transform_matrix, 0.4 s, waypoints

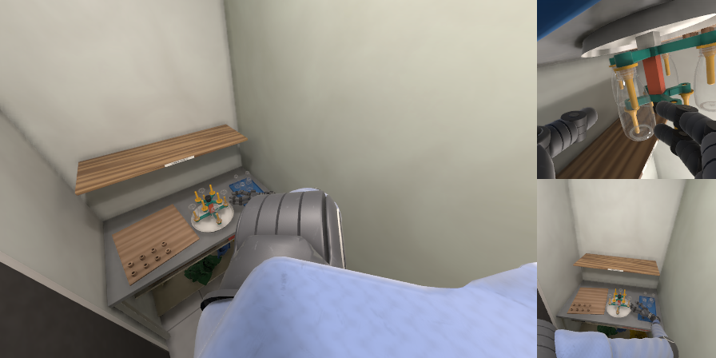R 510 -916 893, 96 29 7, -29 91 30, 72, tips 0 -48 177, 15 46 178, -15 47 178. Base. Head -77 38. Camera 71 -97 1759, 18 -76 -62, -97 -23 0
matrix: -0.025 -0.294 0.956 0.510 0.303 0.909 0.287 -0.916 -0.953 0.296 0.066 0.893; gripper: 0.072; thumb: 0.000 -0.048 0.177; index: 0.015 0.046 0.178; middle: -0.015 0.047 0.178
base: 0.000 0.000 0.000
head: -1.343 0.663

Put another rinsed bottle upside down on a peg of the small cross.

matrix: 0.014 -0.071 0.997 0.505 0.714 0.699 0.040 -0.928 -0.700 0.712 0.061 0.896
head: -1.342 0.663
